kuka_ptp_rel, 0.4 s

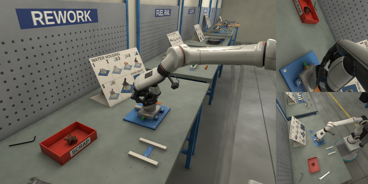R joints 11 6 94 -3 46 -57, 684 -100 977, 12 -31 -94, 92 38 -1, 0, tips 23 53 154, 26 81 156, 9 62 100, -14 58 88, -30 56 80. Torso joints 327. Base. Camera 349 587 1396, 44 -79 -43, -88 -48 0

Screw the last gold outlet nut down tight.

PTP_REL {A1 -5.68, A2 0.84, A3 -0.93, A4 -25.55, A5 2.93, A6 36.93}
SET_thumb({thumb_x 1.0, thumb_y 3.5, thumb_z -1.9})
SET_index({index_x 0.3, index_y -2.2, index_z -1.9})
SET_middle({middle_x 0.1, middle_y 0.1, middle_z -2.8})
SET_ring({ring_x 0.2, ring_y 0.6, ring_z -2.8})
SET_little({little_x -0.7, little_y 1.1, little_z -1.1})
